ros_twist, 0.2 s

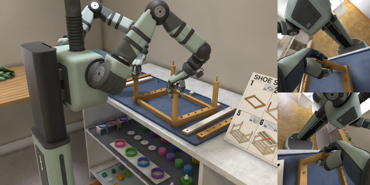R 372 -256 156, 0 0 -100, -67 74 0, 19, tips 11 24 104, 21 55 106, 5 56 105, -8 34 53. L 398 64 156, 1 0 -100, 85 53 1, 28, tips 13 -19 104, 20 -61 106, 5 -59 105, -8 -35 49. Base. Camera -427 -1072 634, 55 75 -38, 80 -60 -2

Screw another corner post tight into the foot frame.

right_twist: {linear: {x: -0.002, y: -0.005, z: -0.001}, angular: {x: 0.00, y: 0.01, z: -1.97}}
right_gripper: {position: 0.004}
right_thumb: {thumb_x: 0.005, thumb_y: -0.002, thumb_z: 0.001}
right_index: {index_x: 0.000, index_y: 0.000, index_z: 0.000}
right_middle: {middle_x: 0.001, middle_y: -0.005, middle_z: 0.003}
right_ring: {ring_x: 0.000, ring_y: 0.000, ring_z: 0.000}
left_twist: {linear: {x: -0.004, y: 0.003, z: 0.001}, angular: {x: -0.03, y: 0.00, z: 1.98}}
left_gripper: {position: 0.029}
left_thumb: {thumb_x: 0.000, thumb_y: 0.000, thumb_z: 0.000}
left_index: {index_x: 0.000, index_y: 0.006, index_z: 0.000}
left_middle: {middle_x: 0.000, middle_y: 0.000, middle_z: 0.000}
left_ring: {ring_x: 0.000, ring_y: 0.005, ring_z: 0.021}
cmd_vel: {linear: {x: 0.000, y: 0.000}, angular: {z: 0.00}}
